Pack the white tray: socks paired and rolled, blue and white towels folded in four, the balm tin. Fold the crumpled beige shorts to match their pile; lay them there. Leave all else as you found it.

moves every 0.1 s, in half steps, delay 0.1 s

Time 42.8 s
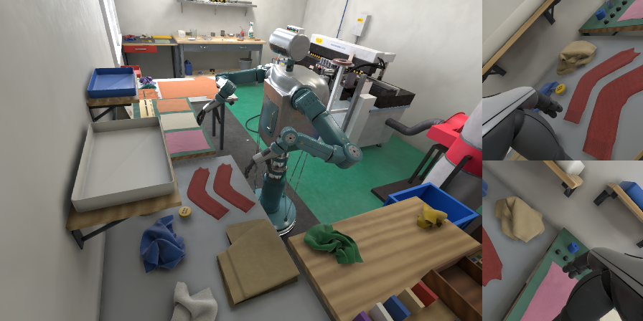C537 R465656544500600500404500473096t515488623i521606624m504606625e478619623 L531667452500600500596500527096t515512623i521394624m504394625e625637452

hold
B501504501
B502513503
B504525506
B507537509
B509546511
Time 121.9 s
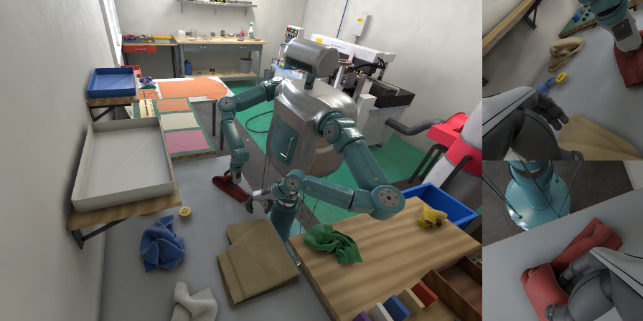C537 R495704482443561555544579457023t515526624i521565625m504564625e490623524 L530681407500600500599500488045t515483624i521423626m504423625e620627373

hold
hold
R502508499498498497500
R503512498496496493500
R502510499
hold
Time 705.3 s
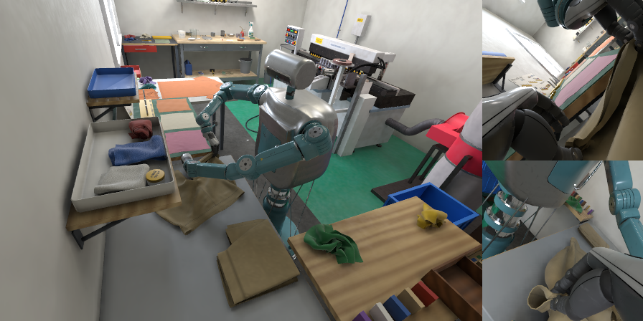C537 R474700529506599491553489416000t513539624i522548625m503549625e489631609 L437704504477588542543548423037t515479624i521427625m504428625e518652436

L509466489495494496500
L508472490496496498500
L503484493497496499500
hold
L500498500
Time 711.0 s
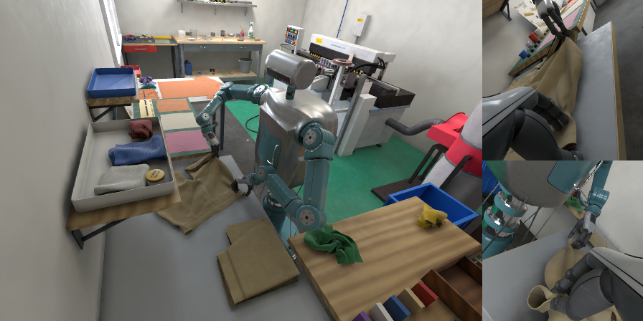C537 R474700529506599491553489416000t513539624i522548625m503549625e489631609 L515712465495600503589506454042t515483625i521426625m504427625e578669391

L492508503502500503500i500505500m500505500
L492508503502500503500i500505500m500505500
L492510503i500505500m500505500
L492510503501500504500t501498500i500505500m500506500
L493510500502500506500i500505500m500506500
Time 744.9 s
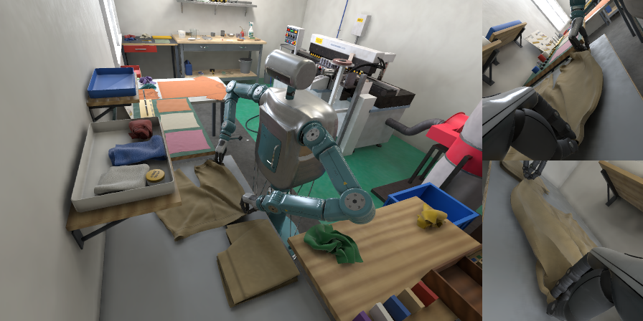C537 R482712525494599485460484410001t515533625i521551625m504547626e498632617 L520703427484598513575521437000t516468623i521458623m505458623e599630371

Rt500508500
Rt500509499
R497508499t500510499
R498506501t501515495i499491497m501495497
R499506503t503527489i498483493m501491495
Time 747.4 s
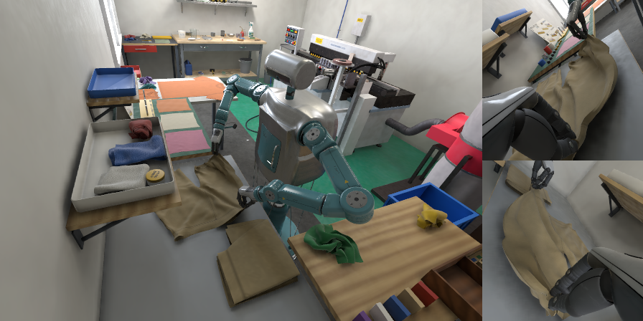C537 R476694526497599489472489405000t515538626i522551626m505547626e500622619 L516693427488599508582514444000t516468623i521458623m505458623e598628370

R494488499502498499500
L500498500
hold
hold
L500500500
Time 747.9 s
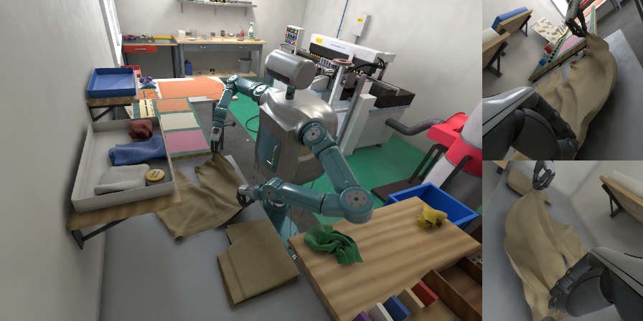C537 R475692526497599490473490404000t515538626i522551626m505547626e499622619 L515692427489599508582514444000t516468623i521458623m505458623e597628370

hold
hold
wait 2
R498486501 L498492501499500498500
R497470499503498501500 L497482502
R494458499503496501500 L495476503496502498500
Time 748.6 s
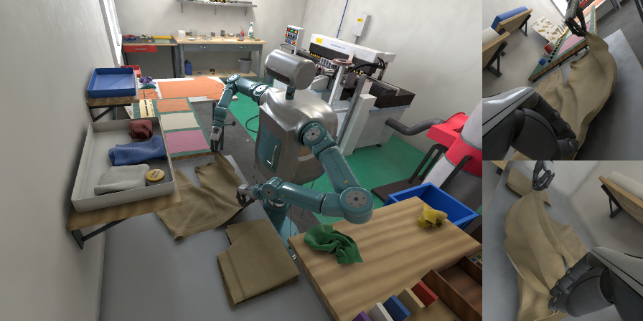C537 R475689526497600490473490404000t515538626i522551626m505547626e500621620 L515690427489599508582513444000t516468623i521458623m505458623e597628370

R493450497503496498500 L495472503
R493442497503496498500 L493468504498502497500
R493438497504496499500 L493466504497504495500
R492434498504496499500 L492462503497504495500
R491432497504496499500 L492462503497504495500
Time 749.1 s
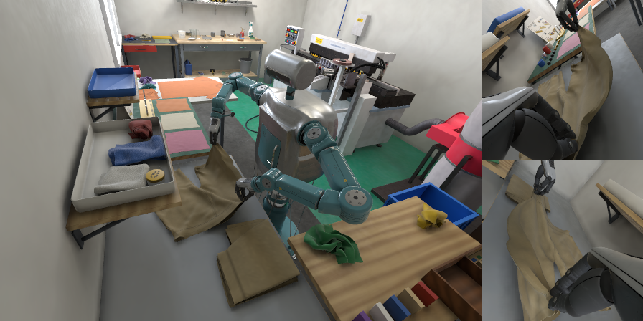C537 R473674525498600494477494403000t515538625i522551626m505547626e500618620 L513682428493600505581509442000t516467623i521458623m505458623e594627369

R491430497504496499500 L493462504497504495500e479490497
R491432497503496498500 L493462504497504495500
R492434498503496498500 L493462504497504495500
R493436497504496499500 L493464504497502495500
R493440497504496499500m500490494 L493466504497502495500
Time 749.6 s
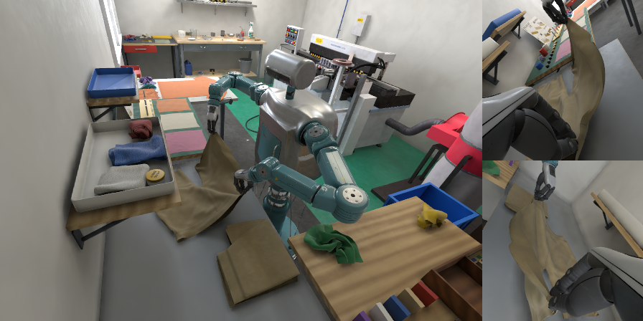C537 R471656525499600497480497402000t515538625i522551626m505546625e497615618 L512672429497600502579503439000t516467623i521458623m505458623e588625369

R493446497503496498500 L493470504498502497500
R494454499503496498500 L495476503498502497500
R494464499 L497480502498502497500
R497480499 L498486501
Re498494497
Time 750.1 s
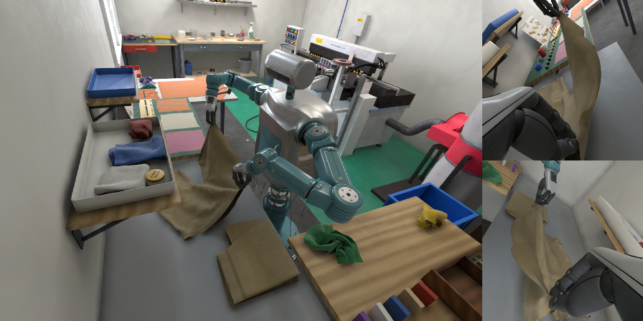C537 R470645525500600500483500402000t515539625i522551626m505542623e493614615 L511666430500600500578500437000t516467623i521458623m505458623e584625368

R500498500 L500500500
hold
hold
hold
hold
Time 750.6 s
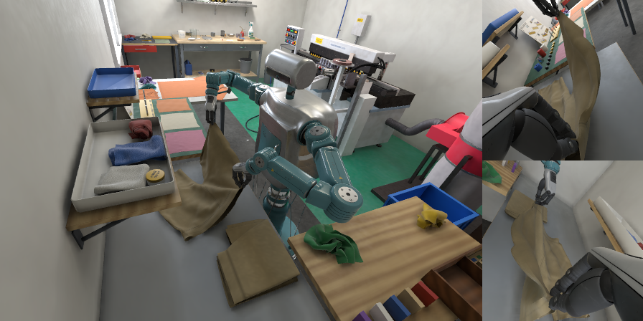C537 R470645524500600500483500402000t515539625i522551626m505542623e493613615 L511666430500600500578500437000t516467623i521458623m505458623e584624368

hold
hold
hold
hold
hold
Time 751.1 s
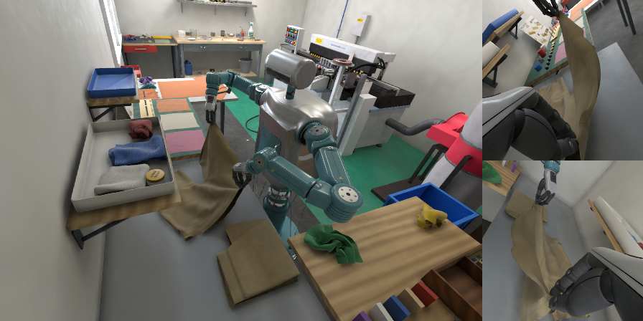C537 R470645525500600500483500402000t515539625i522551626m505542623e493613615 L511666430500600500578500437000t516467623i521458623m505458623e584624368

hold
hold
hold
hold
hold
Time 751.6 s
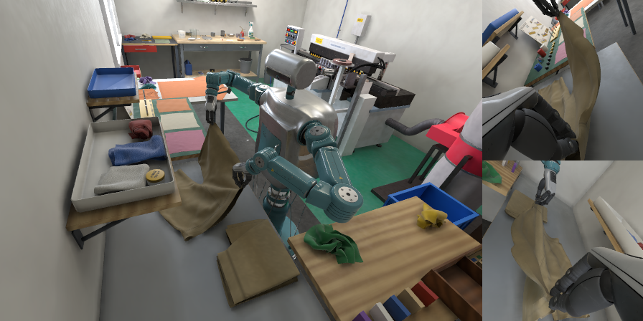C537 R470645525500600500483500402000t515539625i522551626m505542623e493613615 L511666430500600500578500437000t516467623i521458623m505458623e584624368

hold
hold
hold
hold
hold
hold
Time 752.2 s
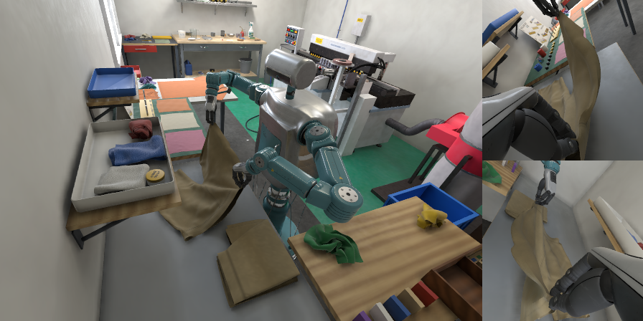C537 R470645525500600500483500402000t515539625i522551626m505542623e493613615 L511666430500600500578500437000t516467623i521458623m505458623e584624368

hold
hold
hold
hold
hold
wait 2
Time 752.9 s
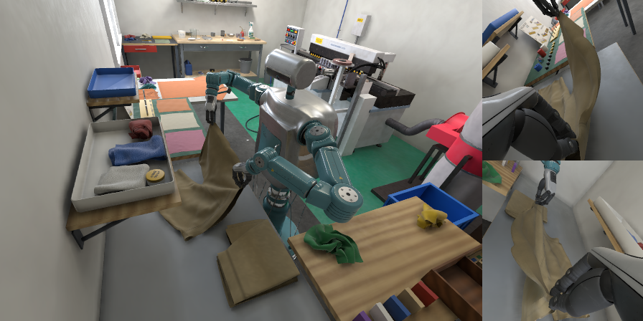C537 R470645525500600500483500402000t515539625i522551626m505542623e493613615 L511666430500600500578500437000t516467623i521458623m505458623e584624368

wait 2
R479504490497508502500 L485504488500490500500
R456510481491518504500 L468506478500478500500
R446514476489522505500 L461510473500472500500
R446516476489522505500 L463512474498472501500
R447518475489524505500 L465514475498472501500
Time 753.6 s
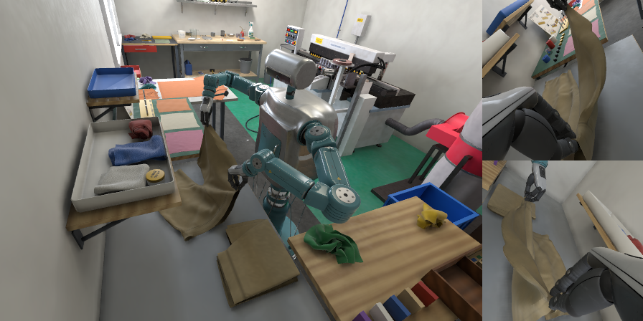C537 R462647521498600495473495404000t515539625i522551626m505542623e491614614 L505667426500600500585500448000t516467623i521458623m505458623e582626369

R447520475489524505500e485504488 L465514475500472500500
R447524475489522505500 L463516477500474500500
R448524477489522505500 L463516477498474501500
R448528477489522505500 L464518478498472501500
R448528477490522507500 L466520477500472500500
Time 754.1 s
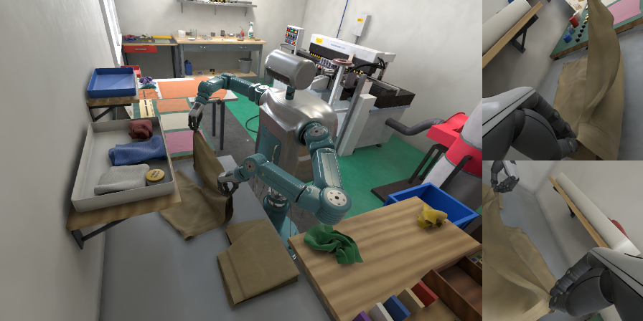C537 R446653513492599485452483414000t515539625i522551626m505542623e485617609 L495672419500600500596500473000t516467623i521457623m505458623e576630370

R448532477492522506500 L464522478500474500500e477508505
R448536477493520507500 L464524478498474501500
R448542477493520507500 L465526480498474501500
R450546475493520507500 L465532480500476500500
R449550474494520509500 L463532481500476500500
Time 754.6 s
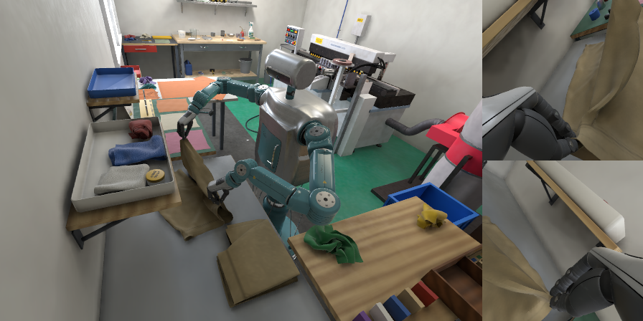C537 R432663507484597481438475426000t515540625i522551626m505540622e480623602 L485679413501600500600499497000t516467623i521457623m505458623e569634372

R447552475494518509500 L465534480498474501500
R448554477493518507500 L466534482498474501500
R448556477493520507500 L465534483498474501500
R450554475493520507500 L466534482500474500500
R450552475494518509500 L466532482500476500500
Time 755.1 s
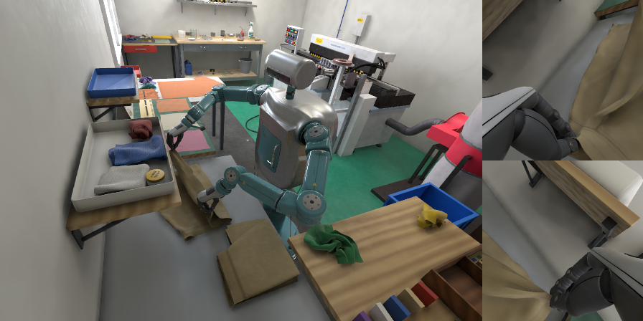C537 R418677500474594478428467439000t515541625i522552626m505540622e475634591 L476688408501600500598499521000t516466623i521457623m505458623e562640376

R450550475496516505500e486536454 L467530483499478503500
R450550478498512504500e485526452 L470530484498478501500
R450548478499510503500e487528448 L470528484498480501500
R451548477500510500500 L468526485498480501500i497517490
R451550477500510500500 L468526485500480500500
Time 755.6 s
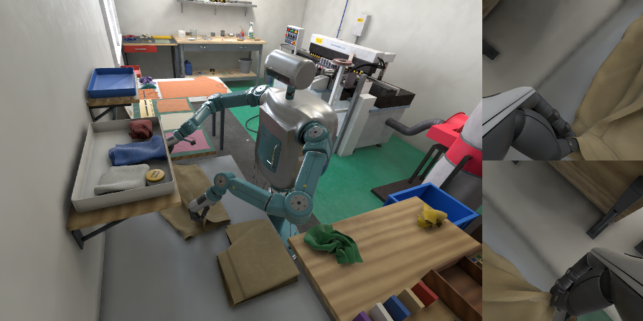C537 R405691493469593479422463449000t515541624i522553626m505540622e472643578 L467696403500600500592500540000t516466623i521456623m505458623e555645380

R454546478501508502500 L470524484500480500500
R472528487501506502500 L482516491
R491508497 L494504499498496501500
hold
L500500500
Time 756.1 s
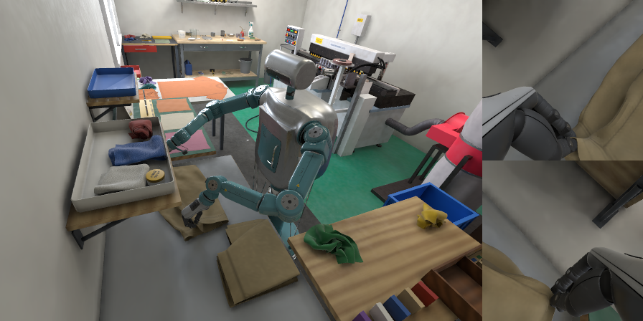C537 R397698490468593481420463453000t516542624i522553627m505540622e471646570 L462700401500600500587500550000t516466623i521456623m505458623e551647383

hold
hold
hold
R500498500
hold
hold
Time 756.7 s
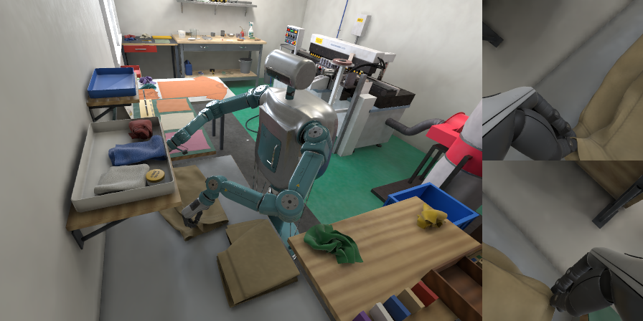C537 R397698490468593482420463453000t516542624i522553627m505540622e471646570 L462700401500600500587500550000t516466623i521456623m505458623e551647383

hold
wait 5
R489508495 L492506496500498500500
R478516488499502498500 L483514489500496500500e487498506
R470524484501502497500 L477520484500496500500
R466528482501502497500 L473522482500496500500
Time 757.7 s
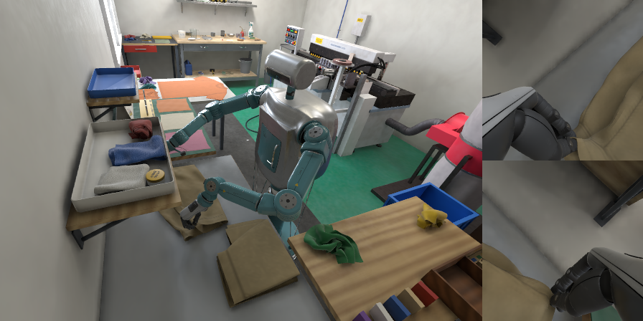C537 R394701488469593482419464454000t516542624i522553627m505540622e470647564 L459702399500600500585500552000t516466623i521456623m505458623e549647384

R463528481502504499500 L475526483500494500500
R463528481502504499500 L473524482500494500500
R469526482502502499500 L477522484500496500500
R475520488502502499500 L481516486498496501500
R486510493 L488510493
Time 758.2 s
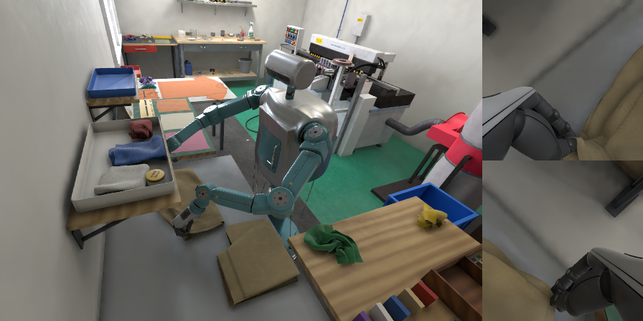C537 R385708483470594484417466455000t516542624i522553627m505540622e470647548 L453708395501600500583500556000t516466623i521456623m505458623e544649389

hold
hold
hold
L502500499
hold
R498502501
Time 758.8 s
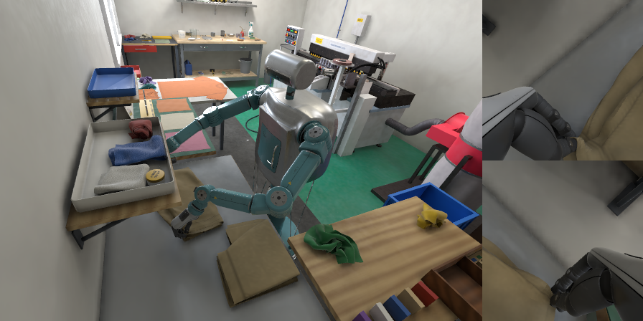C537 R385708483470594484417466456000t516542624i522553627m505540622e470647546 L453708394500600499583500556000t516466623i521456623m505458623e543649389

hold
hold
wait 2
R497500499t503527487i497479490m500500499 L497500499t502478491i498513493m500502498
R496500498498500501500t501508496i498495497m500507501 L495500496t500491497i500497500m499489501
R495500496498500504500t500488500i499512499m499522504 L495500496t499507501i500481503m499477503
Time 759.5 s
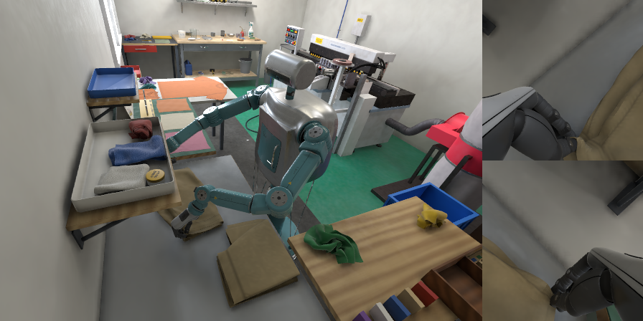C537 R384709483470594484417466456000t515542624i522554627m505540622e470647546 L453708394500600499583500556000t516466623i521456623m505458623e543649389

R494500499t500479501i500517500m499529504 L495498496t499513502i500476502m499473504
R497498499499500503500t499475501i500518499 L496498498t499516502i500479501m500483501
R499496498498500504500t500486500i500510499m500513500 L496498498t500509501i500486500m500490500
R499492498t500496500i500503499 L497494499499500503500t500503500i500494499
R500486500499500503500 L497486499498500504500i500498500
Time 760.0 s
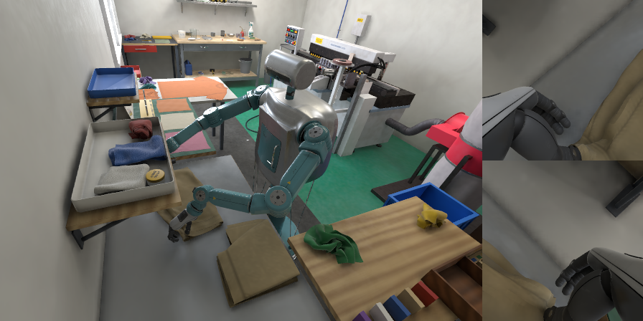C537 R383708482467593482418463456037t515520624i521573625m504571625e471648546 L451708393500600499583500556035t515479624i521428626m504430625e543649390

R500474500498500504500i500499500 L499474498496500505500
R503468501t500501500 L500464500497500507500
R504460499499500503500 L500458500497500507500
R504458499499500503500e490480525 L499458498498500504500
R502472499498500501500e494484516 L499472498498500501500t500499500
